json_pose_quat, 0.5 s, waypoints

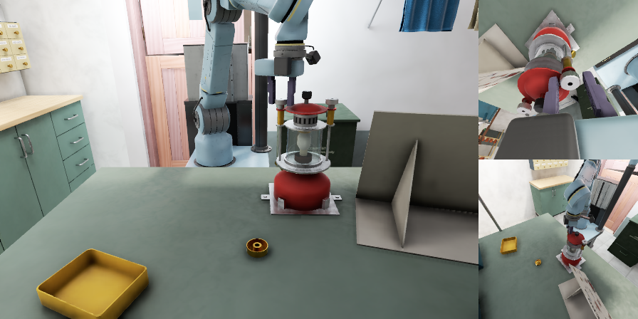R 487 243 257, 1 0 -100, -49 -87 -1, 35. Base. Camera 1184 180 405, -92 -7 -39, -6 100 -3
{"arm": {"position": [0.487, 0.243, 0.257], "rotation": [0.003, -0.967, 0.256, -0.005], "gripper": 0.035}, "base": [0.000, 0.000, 0.000]}

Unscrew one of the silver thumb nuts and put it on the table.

{"arm": {"position": [0.496, 0.228, 0.257], "rotation": [0.003, -0.700, 0.715, -0.001]}}
